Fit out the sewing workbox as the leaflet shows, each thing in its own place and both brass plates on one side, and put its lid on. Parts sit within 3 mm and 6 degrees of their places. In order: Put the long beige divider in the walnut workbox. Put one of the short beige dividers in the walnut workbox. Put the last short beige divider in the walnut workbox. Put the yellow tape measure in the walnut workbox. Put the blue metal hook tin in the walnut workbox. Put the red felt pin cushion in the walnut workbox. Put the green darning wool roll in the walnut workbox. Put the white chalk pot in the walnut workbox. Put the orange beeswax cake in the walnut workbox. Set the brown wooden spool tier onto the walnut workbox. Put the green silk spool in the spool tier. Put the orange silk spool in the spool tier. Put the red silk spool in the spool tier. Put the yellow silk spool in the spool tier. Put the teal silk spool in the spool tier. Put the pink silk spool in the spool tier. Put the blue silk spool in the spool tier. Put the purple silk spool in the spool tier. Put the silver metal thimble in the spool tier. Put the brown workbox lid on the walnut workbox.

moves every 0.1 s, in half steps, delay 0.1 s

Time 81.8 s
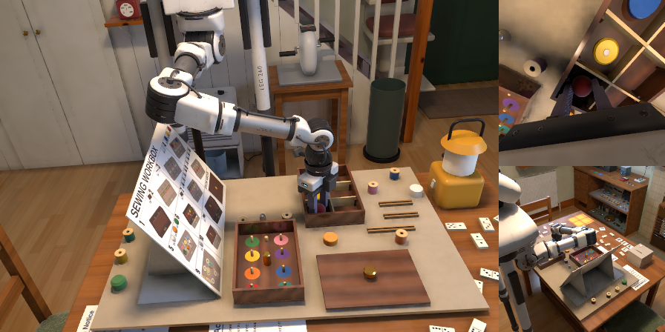C534 R527690465500600500571500571036e442600466

Re500496500
hold
hold
R500500500500500500515
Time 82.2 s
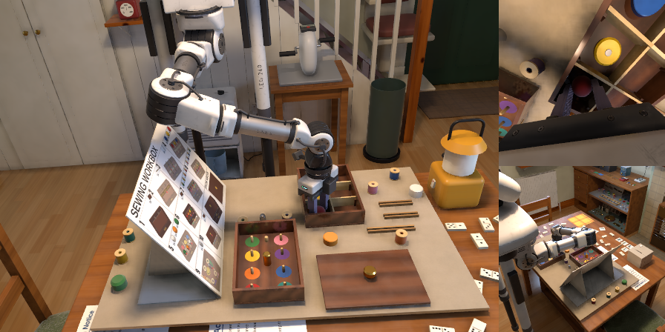C534 R527691465500600500571500571036e443601466

R500500500500500500508
hold
hold
hold
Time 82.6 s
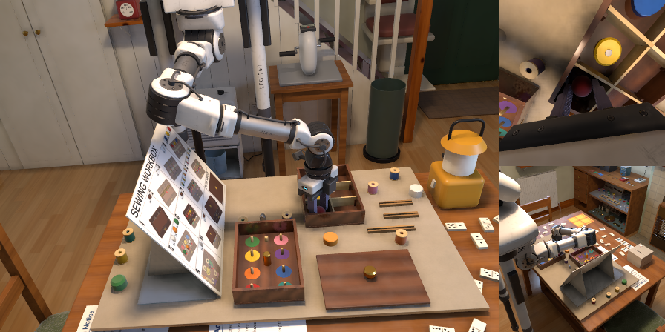C534 R527691465500600500571500571044e443601466

hold
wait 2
R500480500
R500458500500500500508
R500428500e492460502
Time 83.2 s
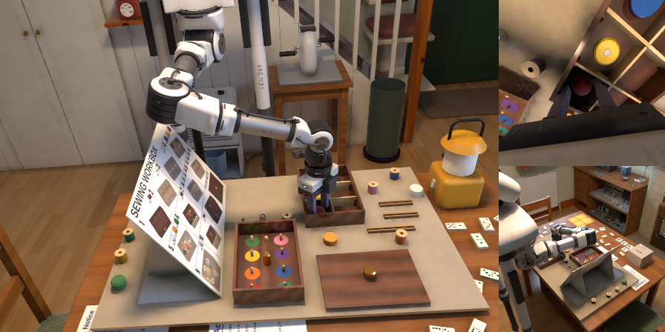C534 R527689465500600500571500571044e443600466

R500408500500498500500e488442504
R500394500e490440506
R500388498500496500500e490442508
R500386498500494500500e488444510
